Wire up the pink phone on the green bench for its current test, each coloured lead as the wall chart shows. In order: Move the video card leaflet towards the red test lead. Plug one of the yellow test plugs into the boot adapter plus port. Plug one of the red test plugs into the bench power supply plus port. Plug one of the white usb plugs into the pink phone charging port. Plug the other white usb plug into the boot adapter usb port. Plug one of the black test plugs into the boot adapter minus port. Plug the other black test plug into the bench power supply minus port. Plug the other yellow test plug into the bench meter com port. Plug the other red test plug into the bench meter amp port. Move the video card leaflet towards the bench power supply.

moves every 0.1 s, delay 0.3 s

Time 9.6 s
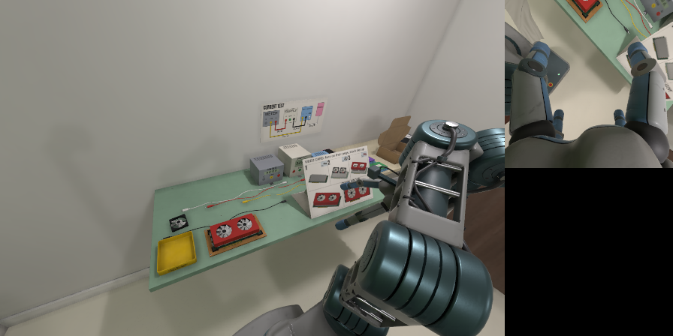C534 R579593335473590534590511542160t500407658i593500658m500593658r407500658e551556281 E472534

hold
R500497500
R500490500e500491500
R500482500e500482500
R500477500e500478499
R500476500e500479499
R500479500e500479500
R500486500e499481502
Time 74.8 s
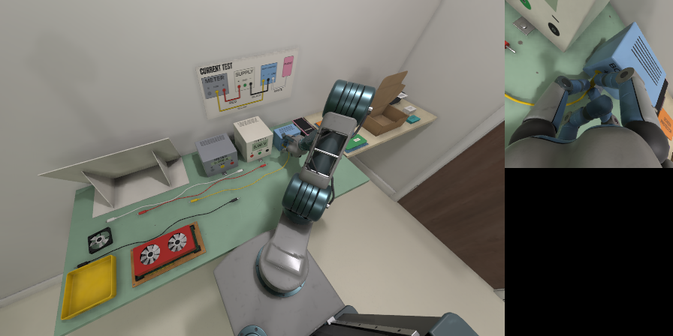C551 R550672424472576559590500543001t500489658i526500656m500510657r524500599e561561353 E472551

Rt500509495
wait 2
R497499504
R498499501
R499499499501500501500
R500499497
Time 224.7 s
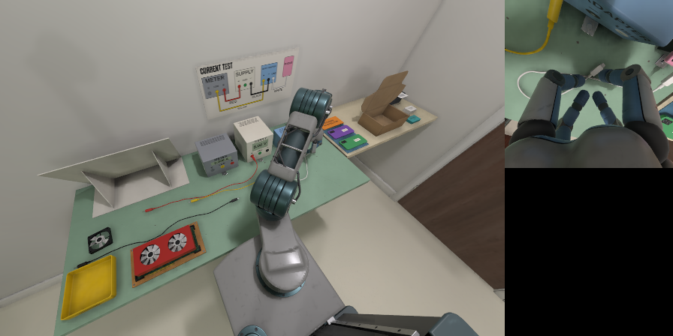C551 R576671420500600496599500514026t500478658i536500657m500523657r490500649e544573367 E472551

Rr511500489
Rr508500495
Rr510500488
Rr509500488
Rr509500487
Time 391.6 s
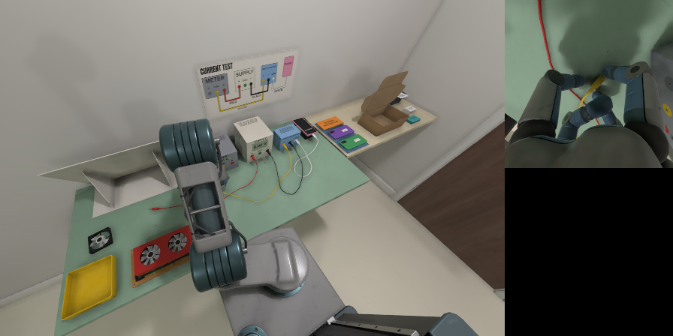C551 R464679363506600495566500575025t500478657i545500657m500522657r524500599e472563317 E472551

hold
hold
hold
hold
hold
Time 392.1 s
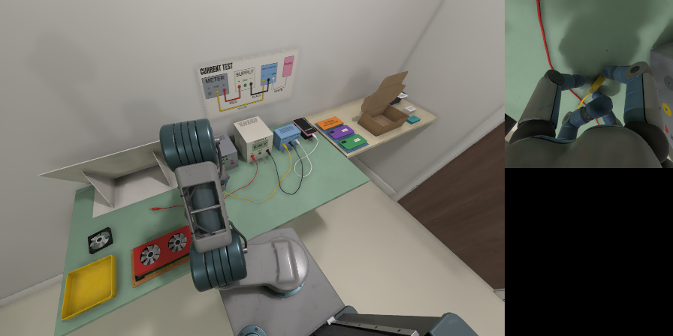C551 R464679363506600495566500575025t500478657i545500657m500522657r524500599e472563318 E472551

R500500500500498500500
R500500500499496500500
R500500500499496500500
hold
hold
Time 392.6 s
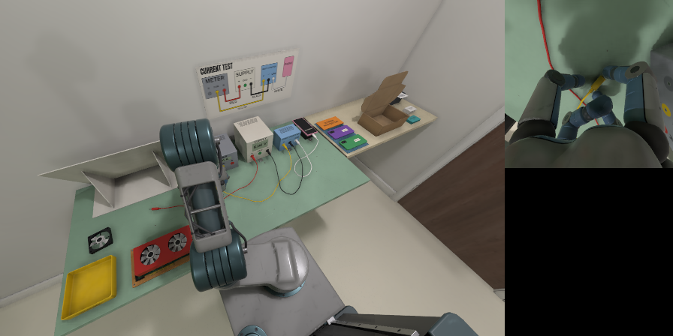C551 R464679363506600495565500576025t500478657i545500657m500522657r524500599e472563318 E472551

R500500501501498500500
R501500501501496500500
hold
R501500500500498501500
hold
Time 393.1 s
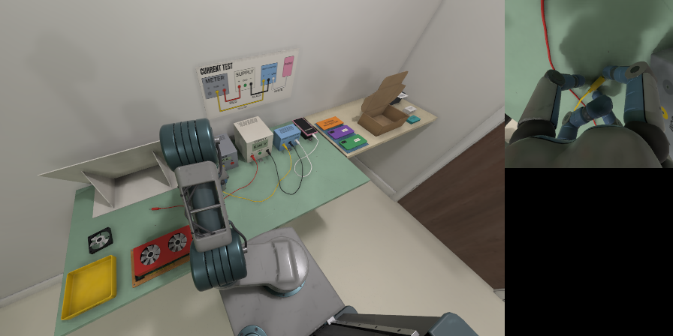C551 R464679363507600495561500579025t500478657i545500657m500522657r524500599e472563318 E472551

R500500501500500500500
Re499504499
hold
R500500499
hold
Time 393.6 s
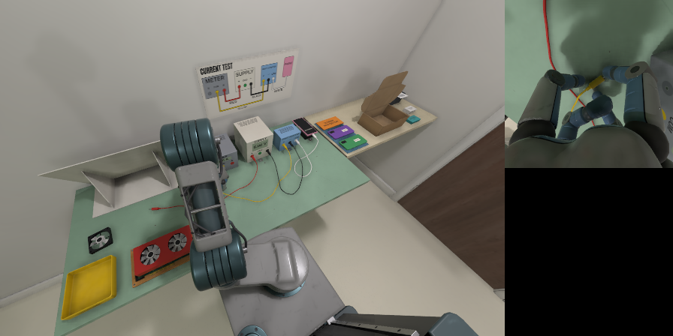C551 R464679364506600495559500580025t500478657i545500657m500522657r524500599e472562318 E472551

hold
hold
hold
hold
R500495500
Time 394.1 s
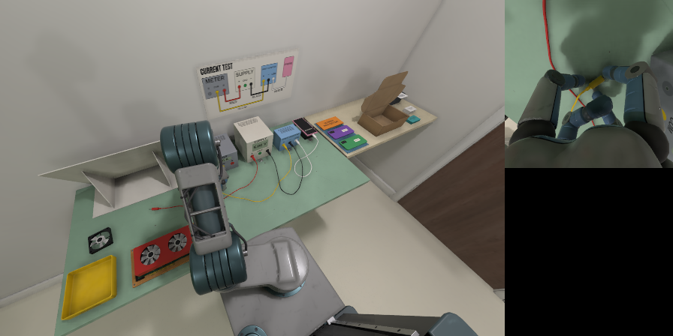C551 R464679364506600495559500580025t500478657i545500657m500522657r524500599e472563317 E472551

R500491500500501500500
R500491500500504500500
R500494499499507499500
R499495499499509499500
R499496499499510499500
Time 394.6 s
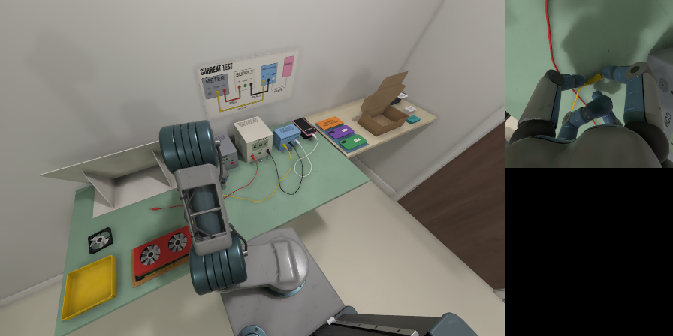C551 R464677364506600495560500580025t500478657i545500657m500522657r524500599e473562316 E472551

R499497499499510499500
R499498500499508499500
R499498500500505500500
R500499500
R501500500500500500500
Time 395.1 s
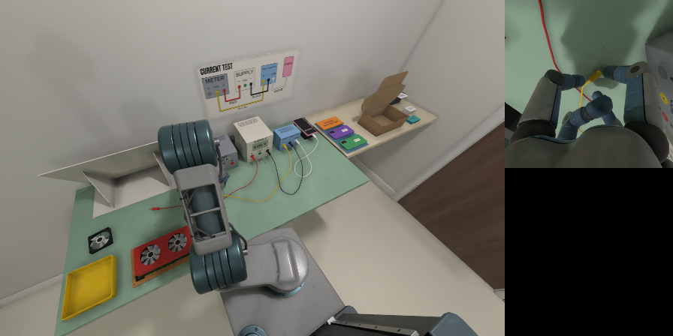C551 R464675363507599492573500568025t500478657i545500657m500522657r524500599e473562316 E472551

hold
R500501500
R500503499501498501500
R500506498502497502500
R500507499
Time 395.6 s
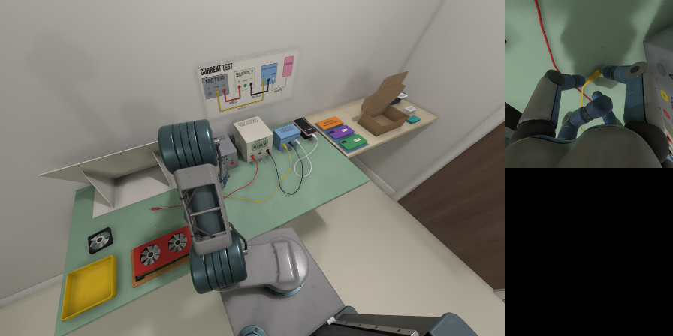C551 R464675363507599492575500566025t500478657i545500657m500522657r524500599e473562316 E472551

R500508499
R500508500
R500507500
R500504500
hold
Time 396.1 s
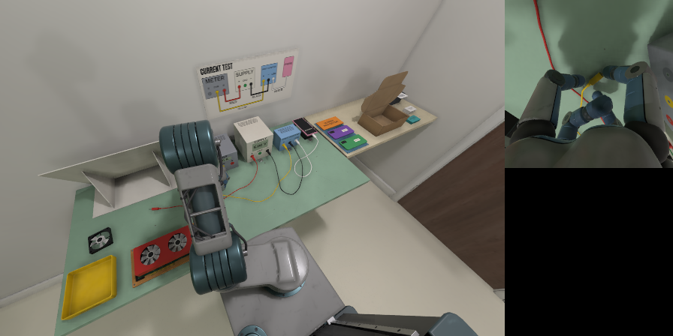C551 R464678362505600494573500568025t500478657i545500657m500522657r524500599e473562316 E472551

hold
hold
Rt500510501m500493500
hold
Rt500510499m500493500
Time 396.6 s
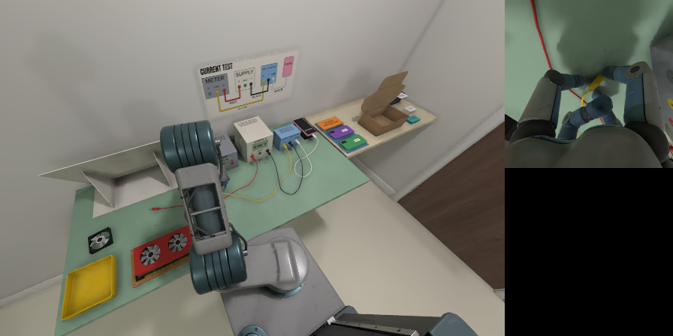C551 R464679362505600494573500568025t500478657i545500657m500522657r524500599e473563317 E472551

Rm500492498
Rm500491497
Rt500501500m500491497
Rt500503500m500491497
Rt500505500m500491498
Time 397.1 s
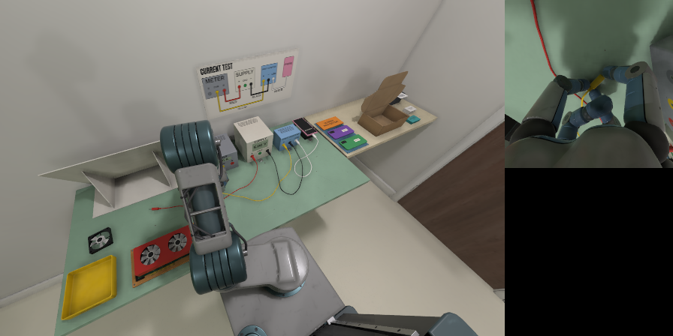C551 R464679362505600494573500568004t500489657i545500657m500513657r524500599e473563317 E472551

Rt500507499m500491497
Rt500508497m500488495
Rt500509494m500485491
Rt500509492
R500500500
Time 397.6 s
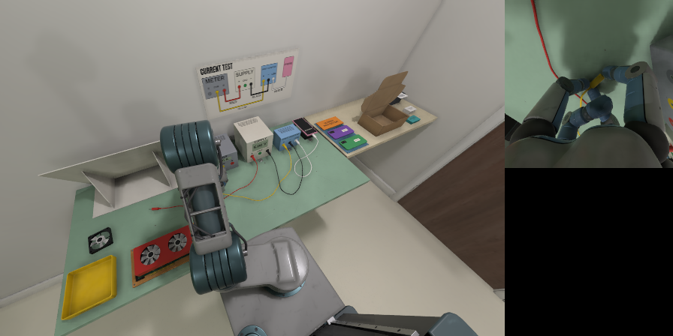C551 R464679362505600494573500568002t500489660i545500657m500510658r524500599e473563317 E472551

R500496499
R501490497t500503500m500494496
R502487497t500504500m500493495
R502487497t500506500m500492494
R501488497t500508498m500489493
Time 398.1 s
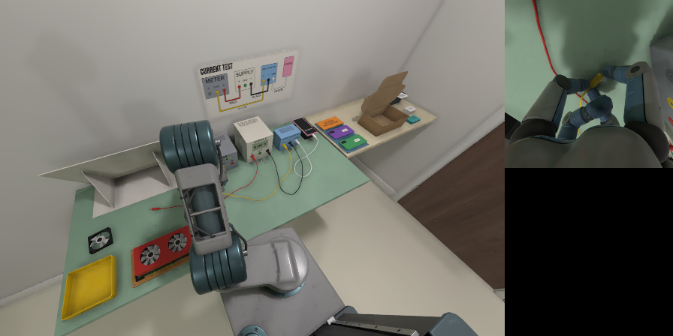C551 R464678362505600494573500568001t500489657i545500657m500509657r524500599e473563316 E472551

R501489498t500510496m500485491
R501493498t500511494m500486492
hold
hold
Rt500502496m500493497
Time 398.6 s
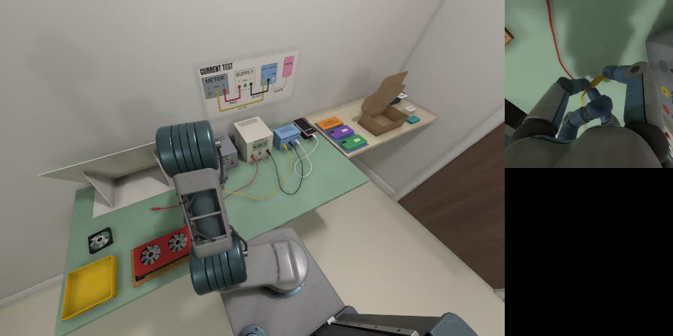C551 R465672361505600494573500568001t500489660i545500657m500509656r524500599e474559312 E472551

Ri491500501m500490496
Rt500503495m500489496
Rt500507494i491500500m500489494
Rt500512494i490500499m500488493
Rt500516494i489500499m500488492
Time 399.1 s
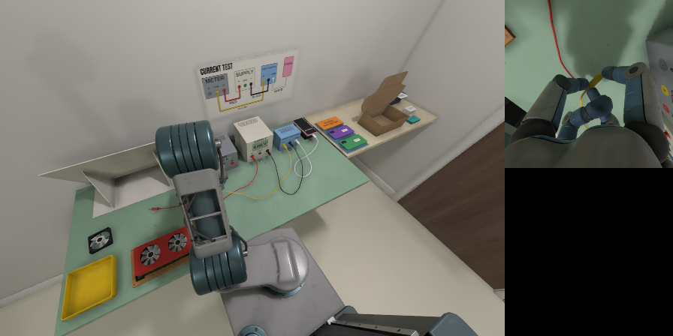C551 R465671360505600494573500568002t500487658i541500658m500507656r524500599e474559311 E472551

Rt500512498i489500498
Rt500510499i489500498
hold
hold
hold
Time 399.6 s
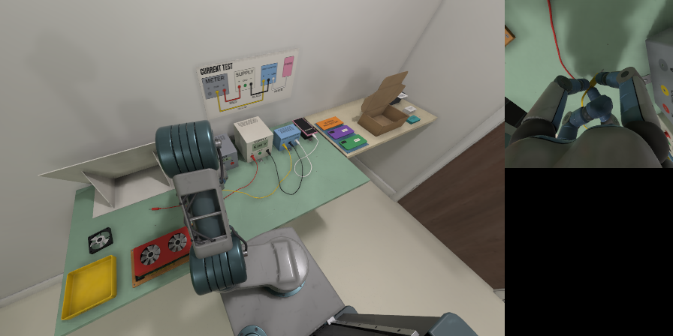C551 R465671360505600494573500568001t500489659i528500657m500509657r524500599e474559311 E472551

hold
Rt500501496i507500499m500494497
Rt500497498m500492495
Rt500497498m500490494
Rt500505494i507500500m500490493
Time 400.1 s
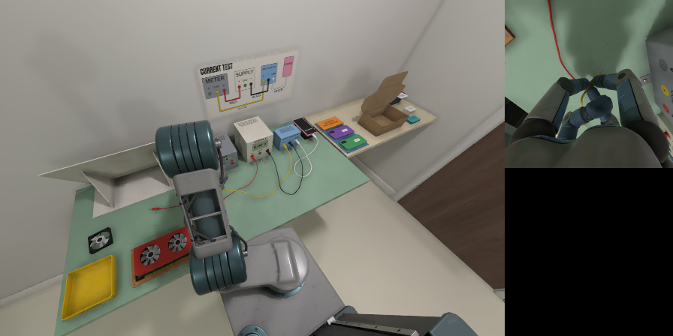C551 R465671360505600494573500568001t500488660i522500656m500508657r524500599e474559311 E472551

Rt500512493i503500501m500491494
Rt500518492
hold
Rt500505500m500499500
Rt500506501m500496500
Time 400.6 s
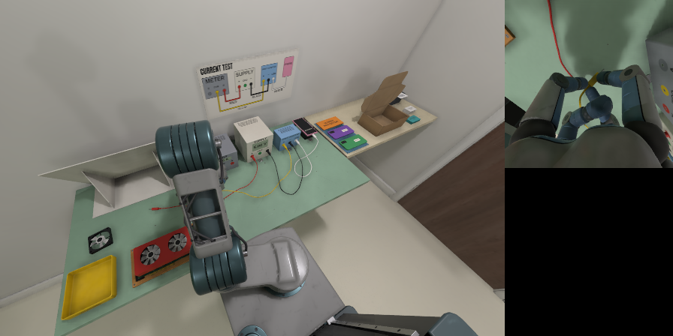C551 R465671360505600494573500568001t500485657i532500656m500505654r524500599e474559311 E472551

Rt500508500m500492498
Rt500510498m500490496
Rt500510495m500486493
R501500501501500500500t500509493m500485492
R503498504503502502500
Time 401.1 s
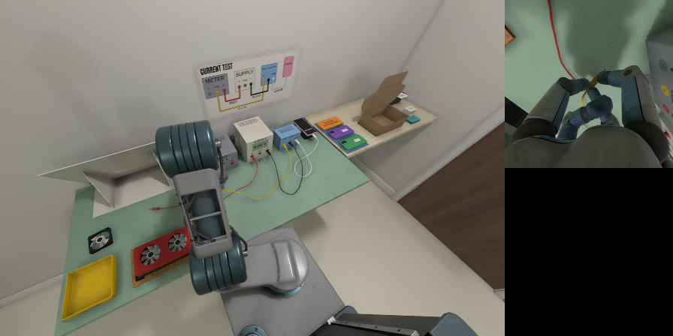C551 R465671360505600494573500568002t500489660i531500656m500510658r524500599e474559311 E472551

R507496508506505504500
R511495512508508506500
R513494514510509507500
R514493516512510508500
R514493516513511509500
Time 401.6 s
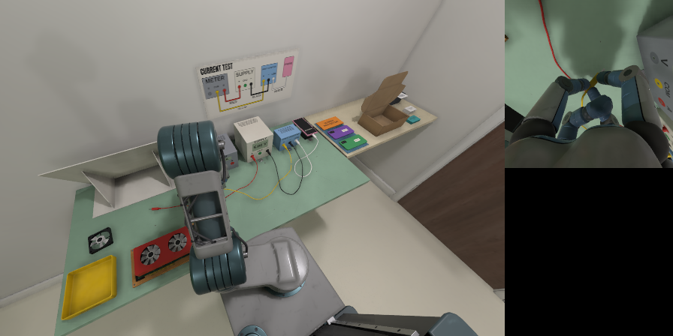C551 R466671363501600500576499565001t500489659i531500656m500509658r524500599e476558310 E472551

R512496517512510508500
R509499518511509507500
R505502518510508506500
R502504515508507505500e504505504
R500504509e502505502
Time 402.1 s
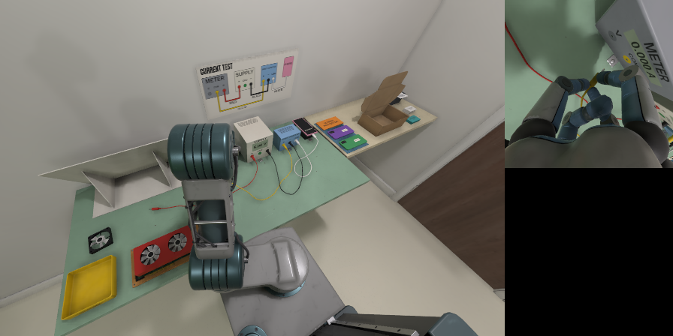C551 R473668373489597522587499549001t500489659i531500656m500509658r524500599e482555306 E472551

hold
hold
hold
R497501503504500502500
R494501506507500504500
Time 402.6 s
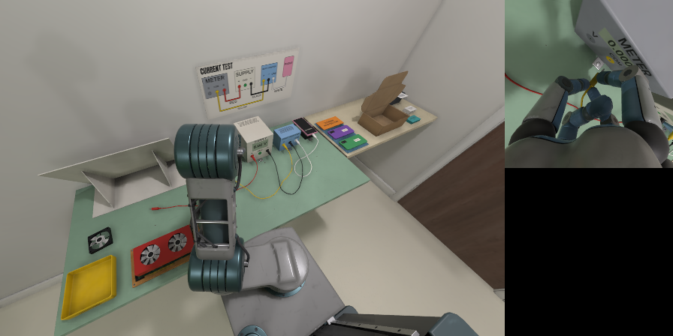C551 R474669378486594532591500542001t500489659i531500656m500509658r524500599e484556307 E472551

R493502507508500504500
R495502506507501503500
R497503504
R500504503501500501500
R501504503
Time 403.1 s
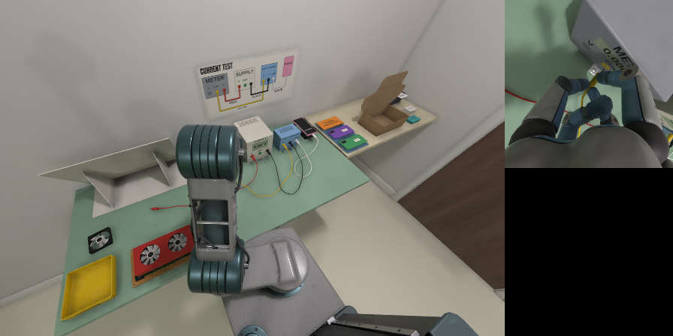C551 R471669381482590540591500542001t500489659i531500656m500509658r524500599e485557307 E472551

R501504503
R500503502
R500503502
hold
hold
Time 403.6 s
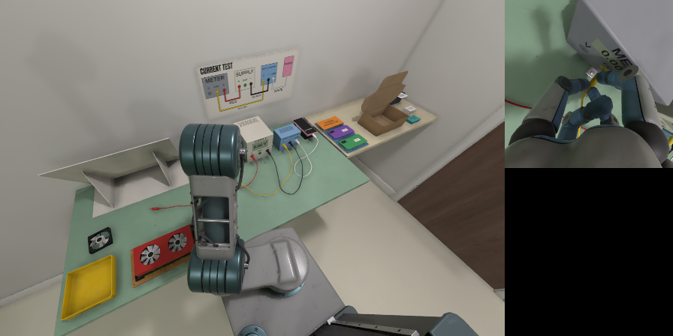C551 R471671382481589542591500541001t500489659i531500656m500509658r524500599e485558309 E472551

hold
R500499501502500501500
R500499502504500502500
R500499502504500502500
R500500502504500502500
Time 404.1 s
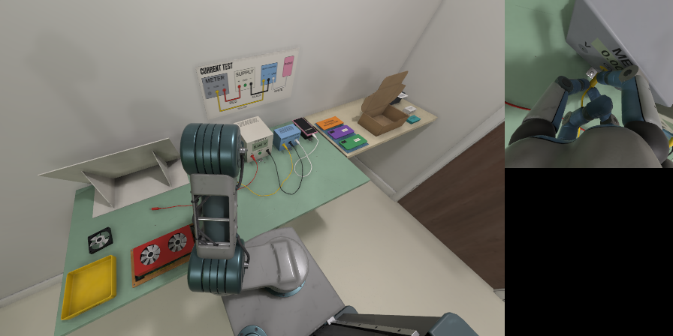C551 R471672383480588542591500541001t500489659i531500656m500509658r524500599e485558310 E472551

hold
hold
hold
R499500503502500501500
R499500503503500501500
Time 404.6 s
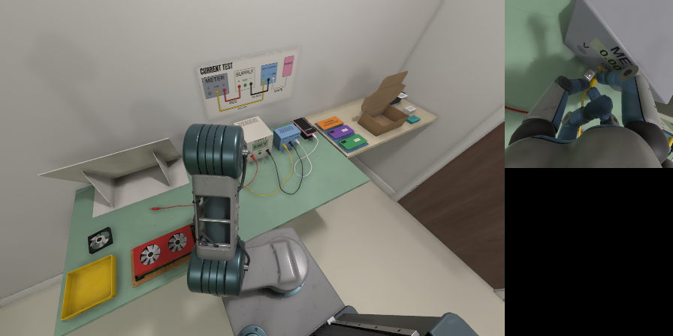C551 R471672383478585547591501541001t500489659i531500656m500509658r524500599e487558310 E472551

R498500503503500501500t500502499m500496497
R498500504503500502500t500503498
Rt500505497
Rt500507495m500493496
R499500502501500500500t500509494m500491494
Rt500510494m500488493
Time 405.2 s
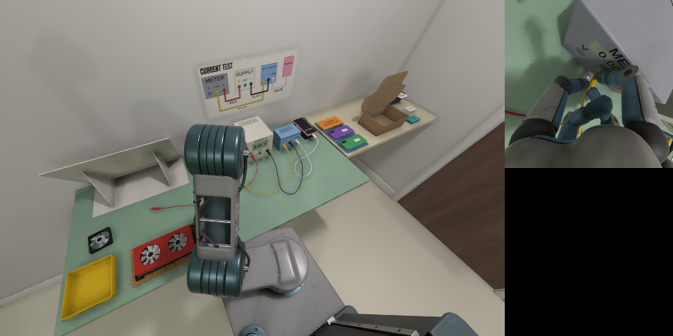C551 R470672384476583551591501542002t500488659i531500656m500510657r524500599e487559310 E472551

hold
hold
R499500502502500501500
R499500503503500501500
R498500505504500502500
R498500505504500502500
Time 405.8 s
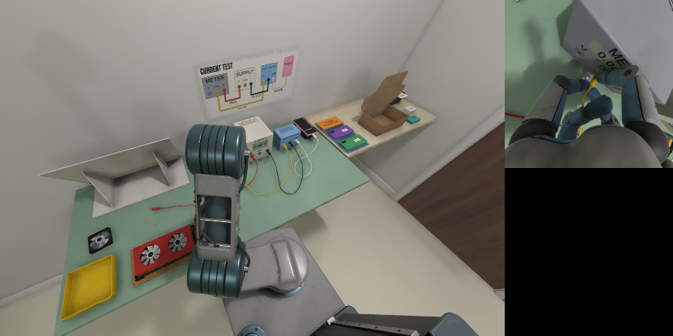C551 R470672384476582551591500542001t500490657i531500656m500510657r524500599e487559310 E472551

R498499505t500501501m500494498
R498499505t500502502m500491496
Rm500487494
Rt500505500m500486492
Rt500507497m500485491
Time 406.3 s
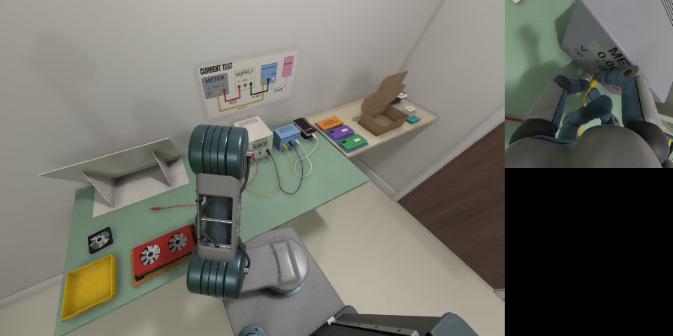C551 R470672385474579555591501542001t500489657i531500656m500510657r524500599e488560311 E472551

Rt500509494
R498500507503501501500
R498500509504501502500
R497499510504500502500
R496499511504500502500t500504498m500496497
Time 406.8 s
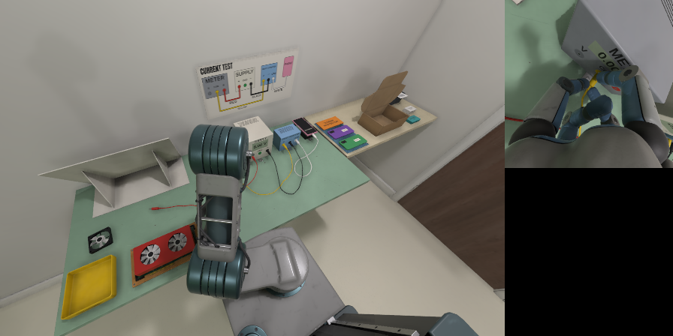C551 R470672385474579555591501542001t500489659i531500656m500508657r524500599e488560311 E472551

Rt500506497m500494496
Rt500508497m500490494
Rt500509496m500486492
Rt500510496
Rt500510495
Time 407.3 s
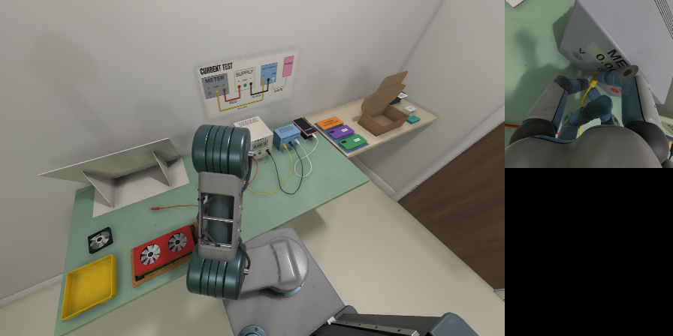C551 R469672386472576558591501542001t500489658i531500656m500509656r524500599e489561312 E472551

R499498505
R500498502
R501499500
R502499498
R502499498
hold
Rt500502499m500493497
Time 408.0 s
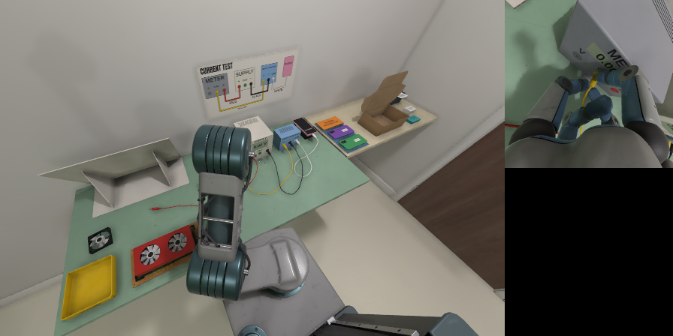C551 R470672385472576559591501542001t500490658i531500656m500510657r524500599e490561311 E472551

Rt500502498m500489495
Rt500491499i501500502m500506500
Rt500491498i501500501
Rt500491498
Rt500492500m500507500
Rt500497501m500508500
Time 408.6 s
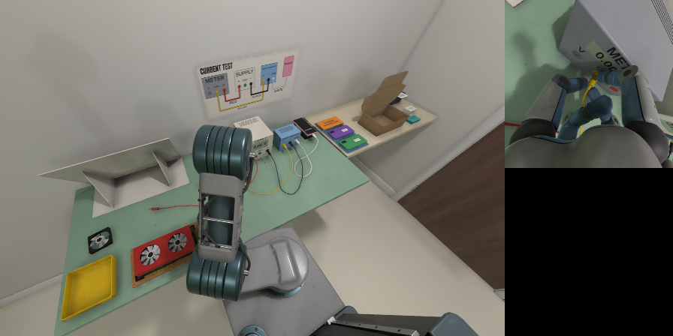C551 R470672385472575559591501542008t500484657i532500657m500511656r524500599e490561311 E472551

Rt500500501
Rm500503501
Rm500501501
Rt500501500
hold
